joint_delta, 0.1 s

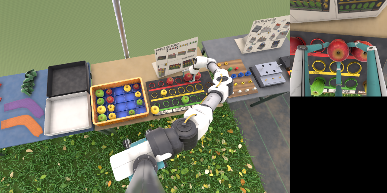R joints 59 68 -99 46 -67 49 -82, 476 -666 61, 10 -1 -99, -60 -80 -5, 67, tips 0 -40 198, 33 20 199, -36 21 199. Torso joints 494. Base. Camera 28 -36 1253, 33 -13 -93, -39 -92 -1

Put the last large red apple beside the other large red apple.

R488491502489508490494486t500526495i468480490m534477490 B500500500
